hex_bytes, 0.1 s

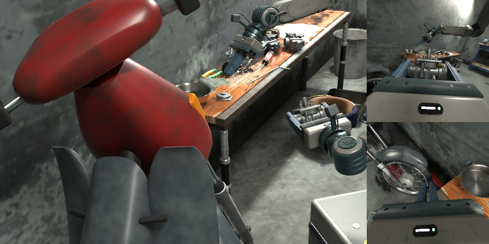R 116 593 1559, -60 71 -38, -44 11 89, 6. L 288 581 1203, -24 -7 97, 96 -13 23, 87. Camera 1264, -2 44 90, 100 5 0

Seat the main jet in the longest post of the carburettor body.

83D6D47E08877F97B6FFF8018008007FE7E48024D0
